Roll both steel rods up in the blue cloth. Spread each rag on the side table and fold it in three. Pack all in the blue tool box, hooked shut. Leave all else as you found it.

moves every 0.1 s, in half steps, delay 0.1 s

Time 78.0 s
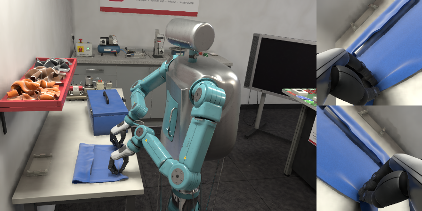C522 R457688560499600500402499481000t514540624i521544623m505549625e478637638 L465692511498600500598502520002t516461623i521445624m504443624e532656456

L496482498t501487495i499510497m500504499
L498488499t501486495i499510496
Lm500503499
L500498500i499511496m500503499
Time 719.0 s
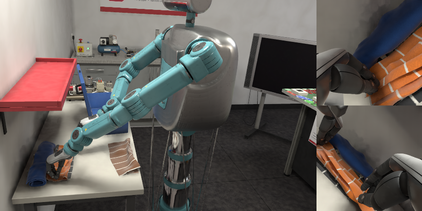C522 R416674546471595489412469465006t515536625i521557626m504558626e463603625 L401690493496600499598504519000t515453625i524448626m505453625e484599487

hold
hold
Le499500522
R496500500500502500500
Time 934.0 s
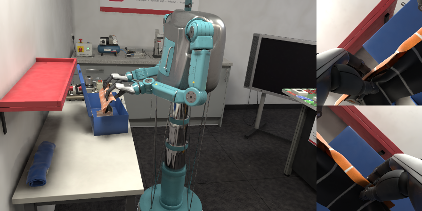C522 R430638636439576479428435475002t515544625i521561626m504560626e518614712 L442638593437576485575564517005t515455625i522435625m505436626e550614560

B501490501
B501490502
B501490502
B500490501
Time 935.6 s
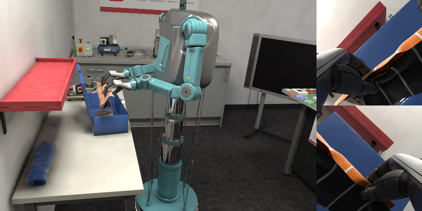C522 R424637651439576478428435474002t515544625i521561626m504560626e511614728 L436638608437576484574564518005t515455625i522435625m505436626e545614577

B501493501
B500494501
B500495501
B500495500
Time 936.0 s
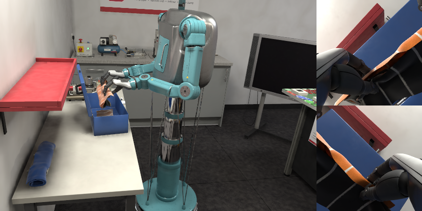C522 R423638653439576478428435474002t515544625i521561626m504560626e510614731 L435638611438577484574564518005t515455625i522435625m505436626e544614580

B501496500
B501497500
B500498501
hold
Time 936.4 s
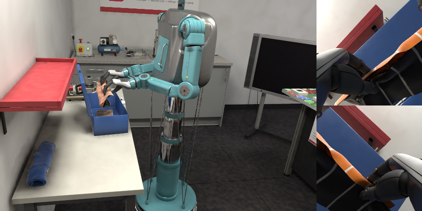C522 R422638654439576478428435474002t515544625i521561626m504560626e509614733 L435638612438577484574564518005t515455625i522435625m505436626e544614582

hold
B500499500
B500497500
B501496500
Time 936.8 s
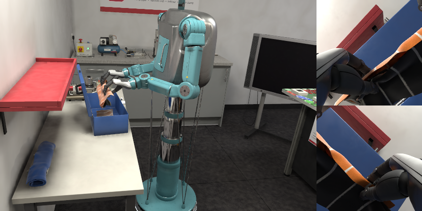C522 R422637654439576478428435473002t515544625i521561626m504560626e509614733 L435638612438576484574564518005t515455625i522435625m505436626e544614582

B501495500
B501494501
B500493501
B500493501
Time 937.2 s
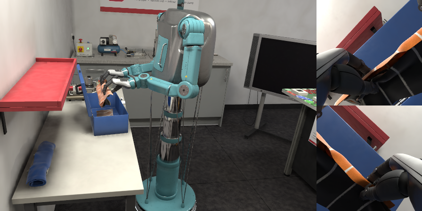C522 R421637656439576478428435473002t515544625i521561626m504560626e508614735 L434638614438576484574564519005t515455625i522435625m505436626e543614584

B501492501
B501491501
B501490502
B501490502
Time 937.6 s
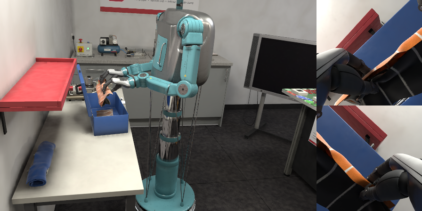C522 R420637659439576478429435473002t515544625i521561626m504560626e507614738 L433638617438576484574564519005t515455625i522435625m505436626e542614587

B501490501
B501489501
B501489501
B501490502
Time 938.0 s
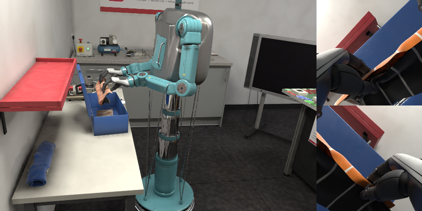C522 R418637663439576478429435473002t515544625i521561626m504560626e505614742 L431638621438576483574564519005t515455625i522435625m505436626e541614592

B501491502
B501491501
B501492501
B500493501
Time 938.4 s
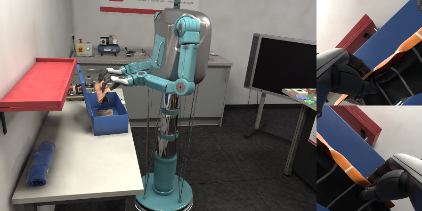C522 R417637667440576477429435472002t515544625i521561626m504560626e503614746 L430638625438576483574564519005t515455625i522435625m505436626e539614596

B500494501
B501495500
B501496500
B500497500
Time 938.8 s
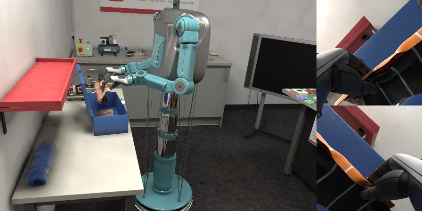C522 R416637669440576477429435472002t515544625i521561626m504560626e501614749 L429638627438576483574564519005t515455625i522435625m505436626e538614598

hold
hold
hold
hold
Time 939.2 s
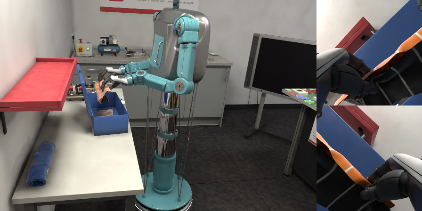C522 R416637670440576477429435472002t515544625i521561626m504560626e501614749 L429638628438576483574564520005t515455625i522435625m505436626e538614599

hold
hold
hold
hold
hold
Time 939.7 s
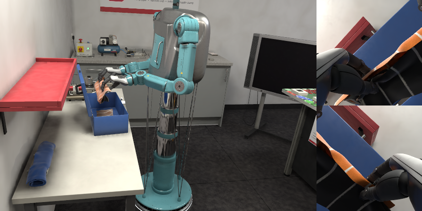C522 R416637670440576477429435472002t515544625i521561626m504560626e501614749 L429638628438576483574564520005t515455625i522435625m505436626e538614599

R496508498 L498508499
R495518498501500498500 L495518498501500498500
R490530498502500496500 L491530496502500496500
R486540496502500496500 L486538496502500496500
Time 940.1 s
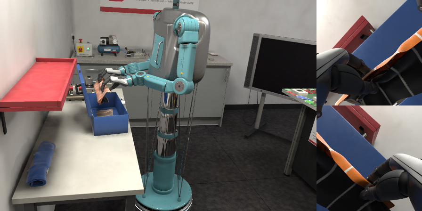C522 R415639669440577477429436472002t515544625i521561626m504560626e501615749 L429640627438577483574564520005t515455625i522435625m505436626e538614599

R483546495502498496500 L485546495502498496500
R483550495501498494500 L485550495502498496500
R483552495501500494500 L485552494502500495500
R483554495502500495500e482502481 L485552494502500495500
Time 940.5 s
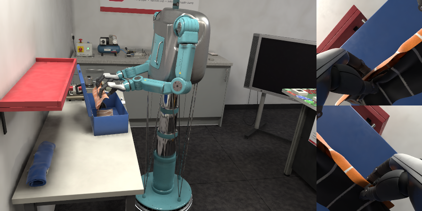C522 R412649668443579478427438471002t515544625i521561626m504560626e499615745 L426649626441579483576562521005t515455625i522435625m505436626e535615602

R484552493503500493500e469498486 L484552493501500492500
R483552495503500493500e463496490 L483552495502500490500
R482552496504500491500e467498485 L483552495504500491500
R485552495504500491500e476498481 L486552496502500490500
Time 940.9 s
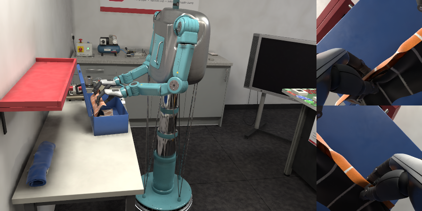C522 R408660667446582479424442470002t515544625i521560626m504560626e494615741 L422660625445582484579557522005t515455625i522435625m505436626e530615604

R489544495503500488500e481498479 L489544495502500490500
R493538497503500488500 L493536497502500490500
R496526500503500493500 L495526498503500493500
R497518501502500495500 L498518499502500495500
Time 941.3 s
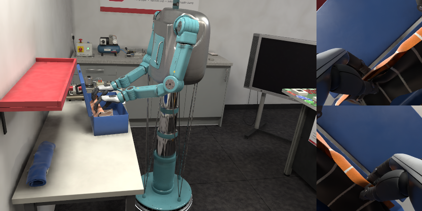C522 R406670666453586481420449469002t515544625i521560626m504560626e489615737 L420670624451586486583551523005t515455625i522435625m505436626e525614606

L500508500502500496500
hold
R500500500
hold
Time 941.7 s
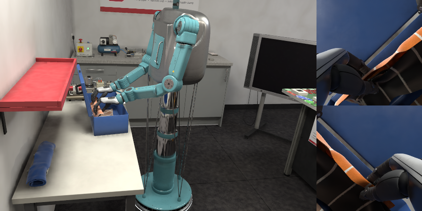C522 R406672666455587482419451468002t515544625i521560626m504560626e488615736 L420672624453587487584549523005t515455625i522435625m505436626e524614607

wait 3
R502504501501500498500 L501504498501500498500
R502506501502500496500 L501510498501500494500
R504510502503500493500 L503512499502500490500
R505512502504498491500 L504514502503500488500
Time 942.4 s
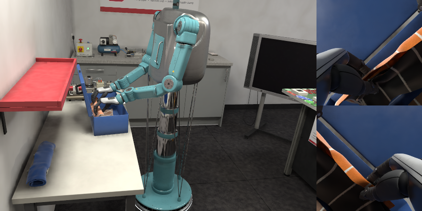C522 R406673666456588483418453468002t515544625i521560626m504560626e488615736 L420673624455588487585547524005t515455625i522435625m505436626e523614607

R509512504505498489500 L508514501504500486500
R511510505505500489500 L512514503505500485500
R515508506506502487500 L514512504505500485500
R517508505506500487500 L515512505505500485500
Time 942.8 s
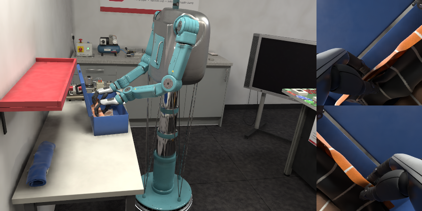C522 R408676667463592485415460466002t515544625i521560626m504560626e487614737 L422676625464593490589538525005t515455625i522435625m505436626e523614607

R517508505506500485500 L517510505505500485500
R516510507506500485500 L519510506505500485500
R516510507506500485500 L517510505504500486500
R517512505505500485500 L517510505502500486500
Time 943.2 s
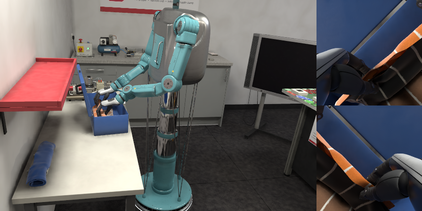C522 R412677668472595489411470465001t515543625i521560626m504560626e485614739 L426679626474596493593527526005t515455625i522436625m505436625e523614606

R515512505505500483500 L515510505504500486500
R515512506507500484500 L515510505505500485500
R515514506506500485500 L514512504505500485500
R515514505506500485500 L513512506504500486500
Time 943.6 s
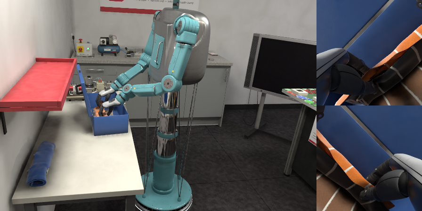C522 R416680670483598494409482463001t515543625i521560626m504560626e483613740 L430681627484599495595516526004t515455625i522436625m505436625e523614605

R513514506506500487500 L513510506503500488500
R509512504505500489500 L509508504502500490500
R507508503501500492500 L505506502503500493500
R504504500501500494500 L504504500
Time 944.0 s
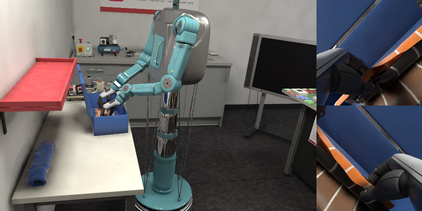C522 R419683671492600498407492463001t515543625i521560626m504560626e482613740 L432683629493600498596508527005t515456625i522436625m505436625e522613605

R502502501 L503502499501500498500
R500502500
hold
R500500500
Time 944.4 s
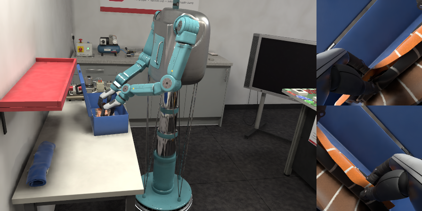C522 R420684671495600498407495463001t515543625i521560626m504560626e481613740 L433684629495600499596505527005t515456625i522436625m505436625e521613605

Rt502524491i499486495m501492497 Lt502477491i499512496
Rt501506498i500499500m500504500 L502498501t501495499i499500501m499496501e496498494
R498498499502500501500t500471503i500525503m500526503 L504496502t500530503i499479503m499479503
Rt500449499i500539500m500540501 Lt500552499i499461500m500464502
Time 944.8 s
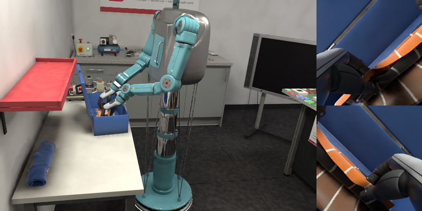C522 R420684671495600498407495463003t515543625i521561626m504562626e481613740 L433684629495600498596505527007t515457626i522434626m504434626e521613604

R500496500499500502500t501449498i500537498m500540498 L502496501t501552497i500463497m500468500
R502494501t500465494i500525495 L502494501499500502500t500535495m500479498
R502494501499500502500t500485496 L504494502t500515496m500488497
R502494501499500502500
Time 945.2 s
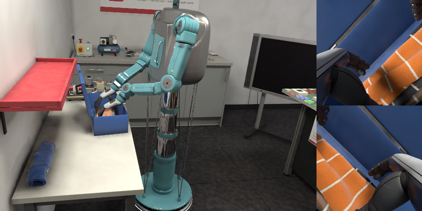C522 R419683671494600498407494463093t516494625i521600626m504603626e482613740 L434683629494600498596506527094t515507625i521396625m504400627e522613604

L502496501
R502498501
L500498500
R501498498 L500498500
R500496500 L500496500
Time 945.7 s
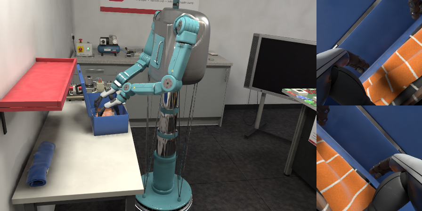C522 R420682671493600498407493463096t515488623i521606624m504606625e482613741 L434682629494600498596506527096t515512623i521394624m504393625e522613603

R500494500 L500494500
R500492500 L500490500
R500484500499500502500 L498484499499500502500
R500476500498500504500 L498478499498500505500
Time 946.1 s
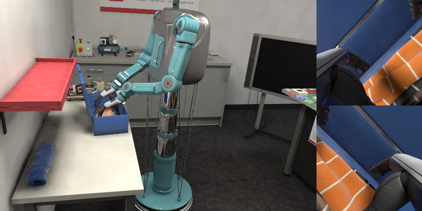C522 R420681671493600498407493463096t515488623i521606624m504606625e482613741 L434681629494600498596506527096t515512623i521394624m504393625e523613603

R498468499498500505500e498498514 L498468499499500508500
R495462498497500507500e497498516 L496462498499500508500
R494458499496500509500e500498515 L495460498499500508500
R494462499496500509500 L495462498497500507500
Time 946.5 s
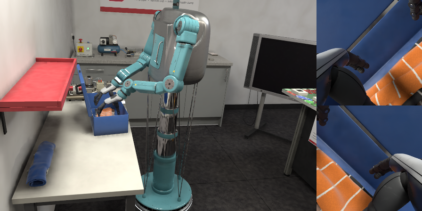C522 R419674671489599496408489463096t515488623i521606624m504606625e482612744 L433674629489599497596511526096t515512623i521394624m504393625e525613601

R495468498499500508500 L496468500497500507500
R496476498 L496476498498500505500
R498488499499500502500 L496488498
R498496499 L498496499
